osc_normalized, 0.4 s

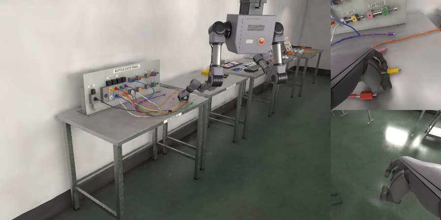R 268 -391 217, 53 -9 -84, -64 -69 -33, 12, tips 15 28 108, 23 65 109, 5 43 74, -11 40 66, -27 38 60. L 346 350 -3, 31 -18 -93, -38 -92 5, 6, tips 16 -31 108, 22 -59 109, 5 -44 74, -11 -40 66, -27 -37 60. Base. Camera -1803 998 764, 91 -21 -36, -21 -98 2

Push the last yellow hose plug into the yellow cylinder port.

[0.000, 0.000, 0.000, 0.000, 0.000, 0.000, 0.76, 0.000, 0.000, 0.000, 0.000, 0.000, 0.000, 0.000, 0.000, 0.000, 0.000, 0.000, 0.000, 0.000, 0.000, 0.000, 0.000, 0.000, 0.000, 0.000, 0.000, 0.000, 0.99, 0.001, -0.012, 0.002, -0.001, 0.022, 0.000, 0.000, 0.000, 0.000, 0.000, 0.000, 0.000, 0.000, 0.000, 0.000, 0.000, 0.000, 0.000]
